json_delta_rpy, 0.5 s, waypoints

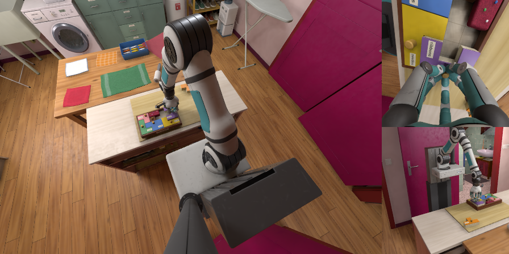R 524 79 85, 1 0 -100, 75 -66 0, 10, tips 0 -13 145, 12 -4 145, 8 10 145, -8 10 145, -13 -4 145. Base. Camera -1 163 869, 40 -17 -90, -40 -92 0

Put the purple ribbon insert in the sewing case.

{"arm": {"position": {"x": 0.6, "y": -1.0, "z": -14.5}, "rotation": {"roll": 0.6, "pitch": 0.3, "yaw": 0.0}, "grip": 0.00, "thumb": {"thumb_x": 0.0, "thumb_y": 16.0, "thumb_z": -10.0}, "index": {"index_x": -23.0, "index_y": 8.8, "index_z": -17.0}, "middle": {"middle_x": -13.0, "middle_y": -19.1, "middle_z": -16.0}, "ring": {"ring_x": 13.2, "ring_y": -19.0, "ring_z": -15.1}, "little": {"little_x": 24.0, "little_y": 7.0, "little_z": -17.0}}, "base": {"forward": 0.0, "left": 0.2, "turn_left": 0.0}}
